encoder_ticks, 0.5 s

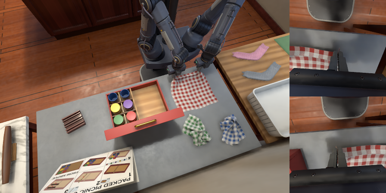R joints -55 23 -32 124 -9 45 31, 322 -91 844, -1 0 -100, -1 100 0, 2. L joints -29 20 -4 125 -23 47 43, 325 100 843, -1 -1 -100, -1 100 -1, 2. Torso joints 410. Base. Camera 759 -421 1730, -37 10 -93, 29 96 -2
1419,2312,1685,3464,1951,2558,2395,2,1713,2271,2007,3467,1791,2585,2542,2,410,0,0,2048

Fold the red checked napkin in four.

1455,2308,1693,3346,1970,2692,2345,0,1730,2274,2018,3349,1831,2713,2479,0,410,0,0,2048
